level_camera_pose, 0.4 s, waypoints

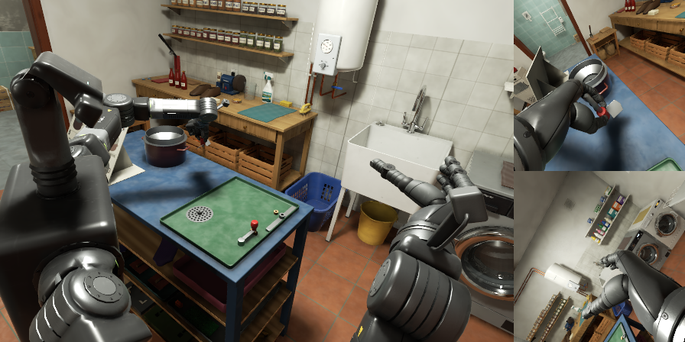R 253 192 396, -12 -15 98, 99 -1 12, 96, tips 15 -12 123, 21 106 124, 4 106 125, -13 107 122, -28 104 102. L -197 527 1215, 12 96 26, 73 10 -68, 14, tips 15 -31 124, 24 -59 125, 6 -60 125, -10 -43 56, -22 -42 51. Base. Camera 1591, 4 48 87, 100 -8 0
R563548349488485598599499512096t500500500i500500500m500500500r500500500l500500500 L451632554512596526573510432014t500500500i500500500m500500500r500500500l500500500 B500500500

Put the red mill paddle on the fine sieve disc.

L422628576510596527577510437000t501485496i498507498m500507497
